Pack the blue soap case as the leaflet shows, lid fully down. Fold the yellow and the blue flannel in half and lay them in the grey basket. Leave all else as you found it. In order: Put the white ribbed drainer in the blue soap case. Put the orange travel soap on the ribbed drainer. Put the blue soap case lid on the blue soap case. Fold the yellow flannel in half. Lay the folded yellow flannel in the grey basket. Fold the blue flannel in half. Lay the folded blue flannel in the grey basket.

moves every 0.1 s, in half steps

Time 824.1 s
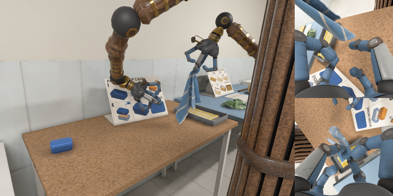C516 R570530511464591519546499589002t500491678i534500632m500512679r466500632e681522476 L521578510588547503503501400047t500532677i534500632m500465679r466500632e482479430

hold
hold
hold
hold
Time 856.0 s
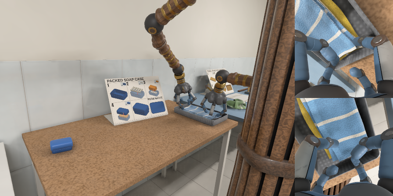C516 R614605545501593535591514461057t500468677i534500632m500545679r466500632e688533446 L578604581530595504428526435058t500545680i534500632m500467679r466500632e509470514

Lt500496497
R502496498 L502494498
R503472495498496502500 L500470498498500502500m500499500
R507442492497494505500 L498442498495500505500
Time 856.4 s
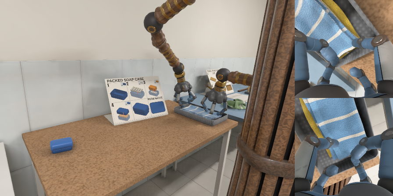C516 R615601544499594535592515463057t500468677i534500632m500545679r466500632e688533445 L578600581529596503428524435056t500542677i534500632m500466679r466500632e508468514

R508422490497492507500 L498422498493500508500e488440521
R508416490495492507500 L498414498493502508500e491432526
R510414490495492507500 L496414499491502508500e492434522
R509416492495492507500 L496416499491500508500e496438521
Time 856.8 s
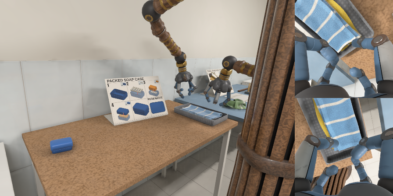C516 R616585543492594532593519467057t500468677i534500632m500545679r466500632e690533442 L577584581524597499427518434056t500542677i534500632m500465679r466500632e505453519

R507426494495494505500 L498426500493500508500e497450515
R507440494497496505500 L498442500495500505500e501462512
R505466495498496502500 L500466498497500503500e501484506
Le502500502
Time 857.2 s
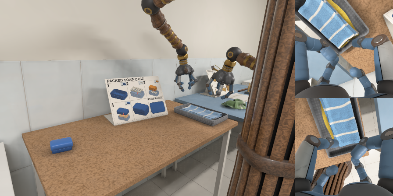C516 R617572542488595530593521471057t500468677i534500632m500545679r466500632e690533443 L576572581520598496426512434056t500542677i534500632m500465679r466500632e504443521

hold
hold
R502498498
hold
